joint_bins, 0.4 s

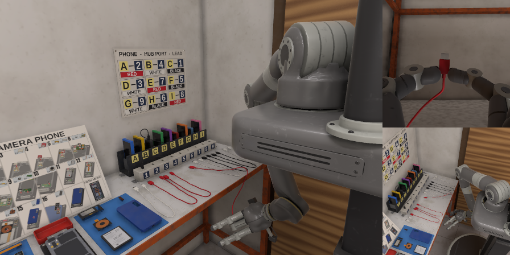R joints 44 105 -9 110 -6 -102 -72, 358 -165 623, 79 -1 -61, 5 100 5, 9, tips 0 -20 157, 30 125 157, 0 12 159, -30 127 155. Torso joints 884. Base. Camera -108 535 1267, 68 -68 -27, -72 -70 -4

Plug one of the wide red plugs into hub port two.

128 127 128 130 128 128 128 0 128 128 128 128 128 128 128 128 128 128 128 128 116 128 128 128
